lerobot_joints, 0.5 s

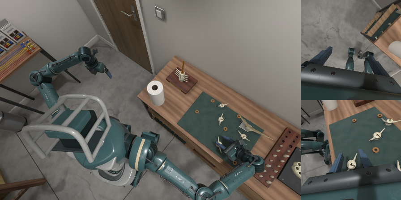R joints 113 115 -115 70 -49 92 -101, 241 -604 82, 42 62 -66, 83 -56 0, 47. L joints 118 50 -98 106 111 -98 57, 418 214 252, 0 0 -100, 0 -100 0, 110. Torso joints 251. Base. Camera 63 -352 1032, 31 24 -92, 30 -94 -14
{"right_j1.pos": 112.8, "right_j2.pos": 115.0, "right_j3.pos": -114.9, "right_j4.pos": 69.9, "right_j5.pos": -49.5, "right_j6.pos": 91.8, "right_j7.pos": -101.0, "right_grip.pos": 42, "left_j1.pos": 118.4, "left_j2.pos": 49.6, "left_j3.pos": -98.0, "left_j4.pos": 106.4, "left_j5.pos": 111.5, "left_j6.pos": -98.0, "left_j7.pos": 57.0, "left_grip.pos": 100, "t1.pos": 250.7, "forward.pos": 0.0, "left.pos": 0.0, "turn_left.pos": 0.0}

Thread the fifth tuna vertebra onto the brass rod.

{"right_j1.pos": 112.9, "right_j2.pos": 113.4, "right_j3.pos": -116.4, "right_j4.pos": 65.5, "right_j5.pos": -49.3, "right_j6.pos": 94.2, "right_j7.pos": -105.5, "right_grip.pos": 42, "left_j1.pos": 118.4, "left_j2.pos": 49.6, "left_j3.pos": -98.0, "left_j4.pos": 106.3, "left_j5.pos": 111.5, "left_j6.pos": -98.0, "left_j7.pos": 57.0, "left_grip.pos": 100, "t1.pos": 250.7, "forward.pos": 0.0, "left.pos": 0.0, "turn_left.pos": 0.0}
